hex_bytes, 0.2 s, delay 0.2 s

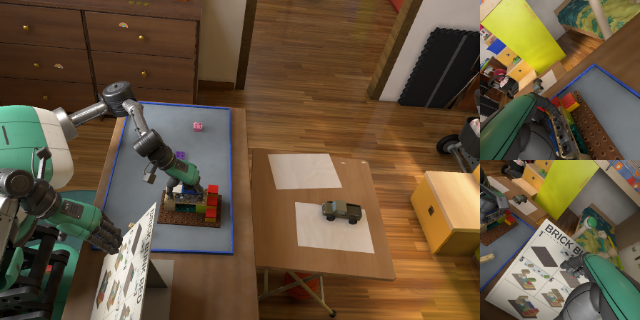R -240 789 504, 0 100 0, 100 0 3, 96, tips 15 -12 123, 21 106 124, 4 106 125, -13 107 122, -28 104 102. L -53 966 784, 1 100 0, -100 1 2, 50, tips 15 -2 124, 15 -90 125, 6 -44 68, -10 -41 59, -22 -41 53. Base. Camera 1821, 8 71 70, 99 -11 0

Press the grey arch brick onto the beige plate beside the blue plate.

8008008008008008000008008008008008008008008008008008008008008008007FA80D7028008008007F57FE7F38008008008008008008008008078147FA809816800800800
